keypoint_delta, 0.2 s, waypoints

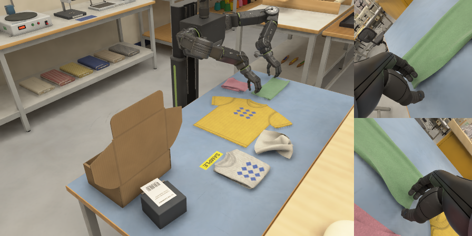R 408 857 1589, 0 100 0, 85 0 -53, 28, tips 13 19 104, 18 60 106, 3 60 105, -11 60 102, -24 62 92. L 560 856 1767, 0 100 0, -71 0 71, 28, tips 12 -19 104, 17 -60 105, 4 -59 105, -11 -60 102, -23 -62 92. Base. Camera 882, -2 55 84, 100 4 0

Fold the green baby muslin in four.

R501495501496499502503499497t500499500i500500500m500500500r500499500l500500501 L500495500503499497497499503i501500500m500500500r500500500l500500500
